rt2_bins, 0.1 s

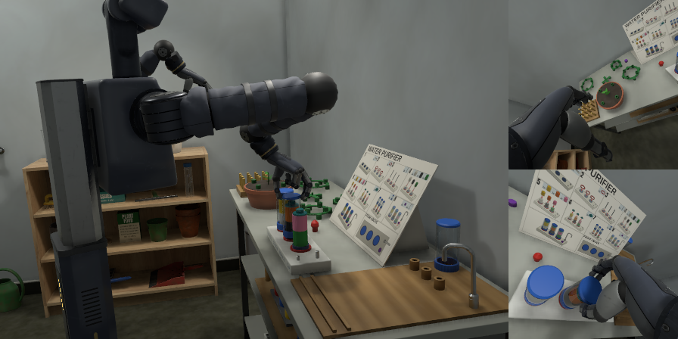R 465 -109 167, 0 1 -100, 78 -63 0, 54, tips 16 12 124, 24 81 125, 5 81 125, -10 43 56, -22 42 51. L 404 378 427, 0 0 -100, -98 18 0, 96, tips 15 12 123, 21 -106 124, 4 -106 125, -13 -107 122, -28 -104 102. Base. Camera -261 -1140 502, 50 85 -20, 86 -51 -5

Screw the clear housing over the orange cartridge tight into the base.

0 128 128 128 128 128 167 97 128 128 128 128 128 128 128 128 128 128 128 128 128 128 128 128 128 128 128 128 128 0 128 128 128 128 128 128 128 128 128 128 128 128 128 128 128 128 128 128
